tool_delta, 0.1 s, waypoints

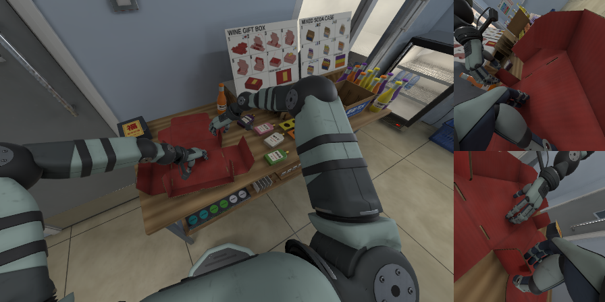R -32 500 506, -8 96 28, -96 0 -26, 32, tips 13 17 104, 18 62 106, 3 62 105, -11 62 102. L -125 556 362, 1 100 4, -65 3 -76, 81, tips 13 11 102, 18 -89 104, 3 -91 105, -10 -90 102. Base. Camera 1368, 0 79 62, 100 0 0

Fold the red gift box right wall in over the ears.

R499500502500500500468t506525497i500482496m500500500r500500500 L503507517496501502492t495494501i500500500m503514503r500500500 B501500500
